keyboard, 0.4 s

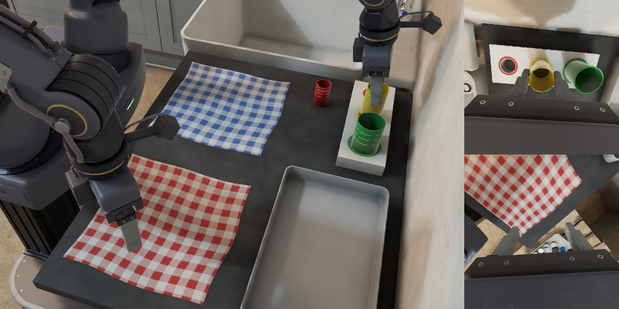R -158 532 371, 0 100 0, 52 1 -85, 81. L 289 578 708, 19 98 -6, -31 0 -95, 41. Base. Camera 676, 0 73 68, 100 0 0

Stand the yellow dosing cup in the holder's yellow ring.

L> f14 x6
